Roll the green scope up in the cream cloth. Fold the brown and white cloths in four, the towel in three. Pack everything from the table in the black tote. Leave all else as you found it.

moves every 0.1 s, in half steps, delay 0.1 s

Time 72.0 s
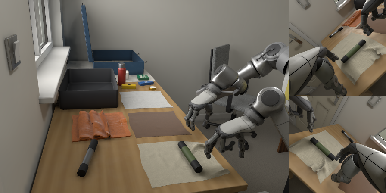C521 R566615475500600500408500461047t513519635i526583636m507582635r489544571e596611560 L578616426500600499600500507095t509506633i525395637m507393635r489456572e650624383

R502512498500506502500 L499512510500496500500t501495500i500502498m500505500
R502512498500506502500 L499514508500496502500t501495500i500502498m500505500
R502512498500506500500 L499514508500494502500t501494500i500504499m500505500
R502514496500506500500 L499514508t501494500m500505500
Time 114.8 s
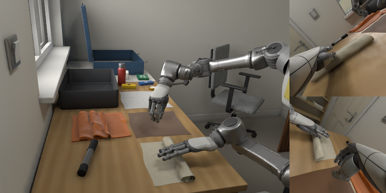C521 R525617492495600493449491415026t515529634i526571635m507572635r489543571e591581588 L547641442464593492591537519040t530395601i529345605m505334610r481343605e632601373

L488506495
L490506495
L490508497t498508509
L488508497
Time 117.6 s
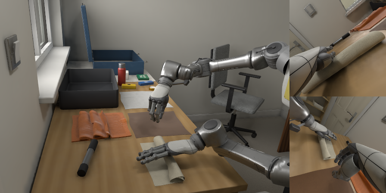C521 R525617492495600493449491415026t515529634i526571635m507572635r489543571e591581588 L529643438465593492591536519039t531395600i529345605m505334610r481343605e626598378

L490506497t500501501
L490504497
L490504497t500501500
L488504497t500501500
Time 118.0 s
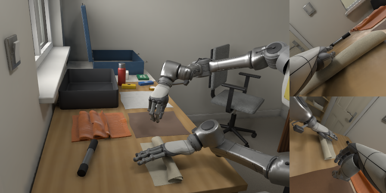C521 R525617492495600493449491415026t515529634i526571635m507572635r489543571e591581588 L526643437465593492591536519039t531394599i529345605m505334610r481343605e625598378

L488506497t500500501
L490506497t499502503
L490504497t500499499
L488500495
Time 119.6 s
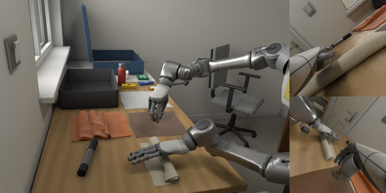C521 R525617492496600493449491415026t515529634i526571635m507572635r489543571e591581588 L522641436465593492591536519038t531394598i529345605m505334610r481343605e624597379

L530478505
L534484505502500500500e505498486
L536488506
L536492506
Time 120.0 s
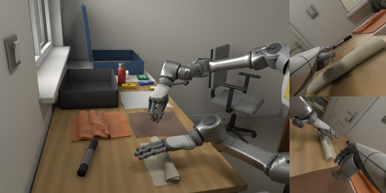C521 R525617492496600493449491415026t515529634i526571635m507572635r489543571e591581588 L528637438464593493591537519039t531395601i529345605m505334610r481343605e625596377

L535494508
L533496507
L530498505
L522500502
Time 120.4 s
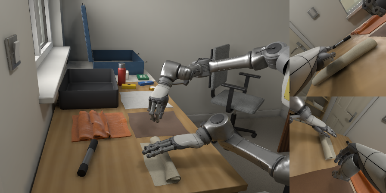C521 R525617492496600493449491415026t515529634i526571635m507572635r489543571e591581588 L535636439464593493591537520039t531395601i529345605m505334610r481343605e628598375

L516500502
hold
hold
hold
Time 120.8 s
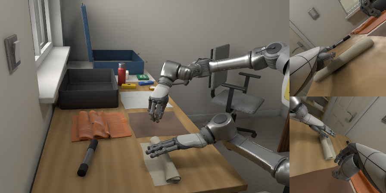C521 R525617492496600493449491415026t515529634i526571635m507572635r489543571e591582588 L537637440464593493591536520039t531395601i529345605m505334610r481343605e629599375

hold
L504502498
L504504500
L504506500
L502504500
L502506498e498496500
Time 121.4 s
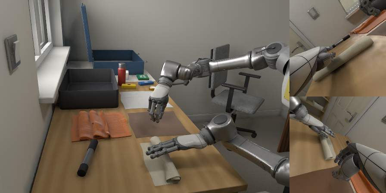C521 R525617492496600493449491415026t515529634i526571635m507572635r489543571e591582588 L537638440465593493591536520039t531395601i529345605m505334610r481343605e629599375

L502504498
L502504498
L504504498
L504506500
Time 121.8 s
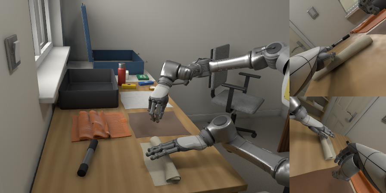C521 R525617492496600493449491415026t515529634i526571635m507572635r489543571e591581588 L537639440464593493591536520039t531395601i529345605m505334610r481343605e629599375

L502506500
L502506498
Lt500501501
hold
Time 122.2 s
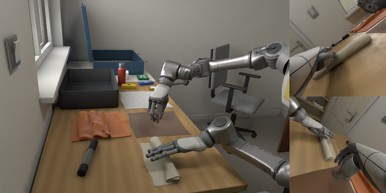C521 R525617492496600493449491415026t515529634i526571635m507572635r489543571e591581588 L537640440464593493591536520038t531394599i529345605m505334610r481343605e629600375

L502500500t499502503
Lt499503504
hold
L500502498t499503504
L498504498t499504504
L496504498t499504505
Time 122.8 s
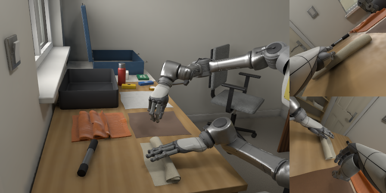C521 R525617492495600493449491415026t515529634i526571635m507572635r489543571e591581588 L537641440464593493591537520038t531394599i529345605m505334610r481343605e630600375

L492504497t499503504
L490504497t499505506
L490504497
L490504497
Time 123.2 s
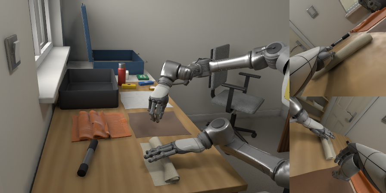C521 R525617492495600493449491415026t515529634i526571635m507572635r489543571e591581588 L535641439464593493591537520038t531394599i529345605m505334610r481343605e629600376

L488506497
L488506497t498506507
L488504497
L488504497t498507508
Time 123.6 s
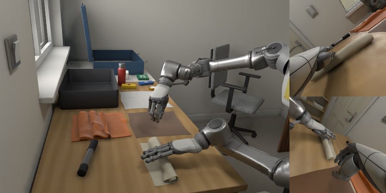C521 R525617492495600493449491415026t515529634i526571635m507572635r489543571e591581588 L532641439464593493591537520038t531394599i529345605m505334610r481343605e628600376

L488506497
L490506497
L490506497t498507507
L490506497
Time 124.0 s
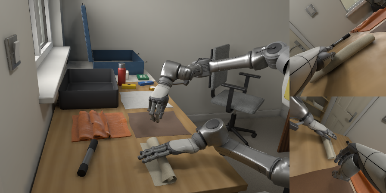C521 R525617492495600493449491415026t515529634i526571635m507572635r489543571e591581588 L530641438464593493591537520039t531395601i529345605m505334610r481343605e627599377

L488506495
L488508495t498507508
L490508497
L490506497
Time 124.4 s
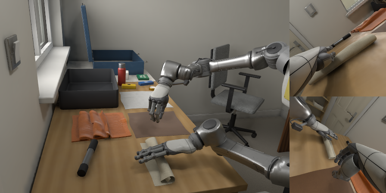C521 R525617492495600493449491415026t515529634i526571635m507572635r489543571e591581588 L527641437464593493591537520040t530396601i529345605m505334610r481343605e626599378

L490506497
L488504497
L490504497
L488506497
